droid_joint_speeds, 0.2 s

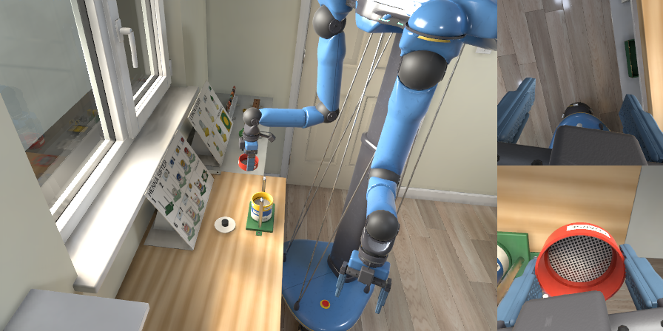R joints 9 -15 113 -3 -96 6, 339 -266 157, 1 -5 -100, -25 -97 4, 84. L joints 45 -5 116 0 -93 -5, 352 491 240, 22 22 -95, 65 -76 -3, 94. Torso joints 830. Base. Camera 855 846 1076, -33 -72 -61, -92 39 4

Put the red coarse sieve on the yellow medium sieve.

[-0.62, 0.19, 0.29, -0.04, -0.51, -0.17, 0.23, 0.01, 0.00, 0.00, 0.00, 0.00, -0.01, 0.00, 0.000, 0.000, 0.000, 0.00]
